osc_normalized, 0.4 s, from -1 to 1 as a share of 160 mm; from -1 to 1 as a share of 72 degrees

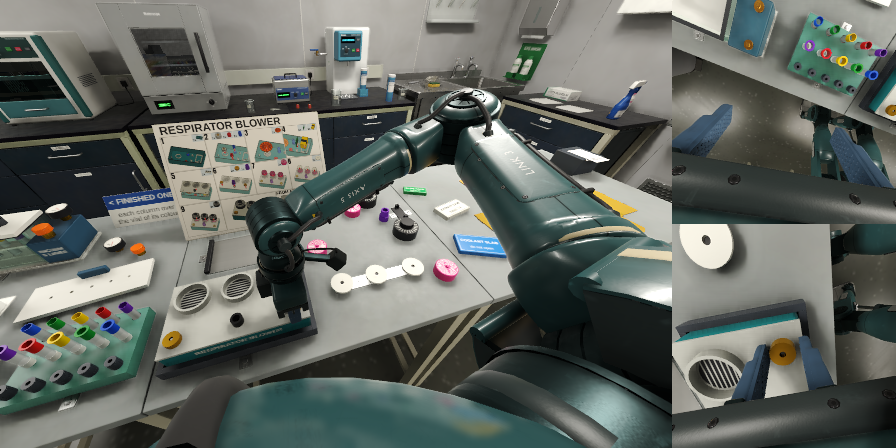R 338 -57 74, 1 1 -100, -99 12 -1, 34. L 373 424 265, 0 0 -100, 0 -100 0, 110. Base. Head -26 41. Camera 105 -36 477, 68 -33 -66, -43 -90 0

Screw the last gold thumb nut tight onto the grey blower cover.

[0.001, 0.002, 0.000, -0.007, -0.004, 0.622, 0.39, 0.000, 0.000, 0.000, 0.000, 0.000, 0.000, -1.00, 0.000, 0.000, 0.000, 0.000, 0.000]
